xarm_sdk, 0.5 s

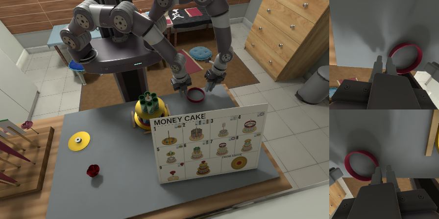R 304 286 58, -1 19 -98, 4 -98 -19, 15. L 304 438 56, 1 -19 -98, 4 -98 19, 13. Base. Camera 868 65 725, -58 11 -81, 23 97 -3
right.set_servo_cartesian([304.1, 286.2, 58.0, -169.3, 0.1, 2.3])
right.set_gripper_position(136)
left.set_servo_cartesian([303.8, 437.7, 55.9, 169.0, -0.3, 2.6])
left.set_gripper_position(117)
base.move(0.0, 0.0, 0.0)

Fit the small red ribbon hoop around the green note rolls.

right.set_servo_cartesian([307.7, 285.7, 33.4, -168.9, -0.1, 2.7])
right.set_gripper_position(108)
left.set_servo_cartesian([300.6, 439.6, 34.2, 169.5, -0.1, 2.6])
